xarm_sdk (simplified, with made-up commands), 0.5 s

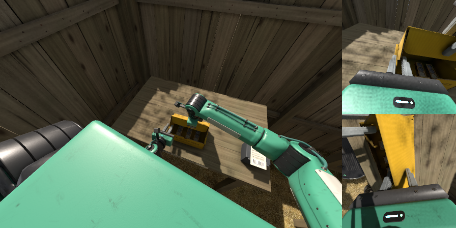R 519 130 954, 21 2 -98, 96 19 21, 38. L 457 247 906, 95 13 -28, 15 -99 2, 16. Base. Camera 118 39 1566, 51 30 -80, 51 -86 0
right.set_servo_cartesian([519.5, 130.3, 953.9, 167.7, 1.5, 101.1])
right.set_gripper_position(297)
left.set_servo_cartesian([456.7, 247.1, 906.0, 176.6, -73.6, 11.7])
left.set_gripper_position(124)
base.move(0.0, 0.0, 0.0)

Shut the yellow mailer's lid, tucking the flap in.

right.set_servo_cartesian([505.0, 128.2, 931.7, 159.2, 0.0, 100.1])
right.set_gripper_position(293)
left.set_servo_cartesian([413.2, 292.7, 929.3, 176.5, -73.8, 11.8])
base.move(0.1, 0.0, 0.0)
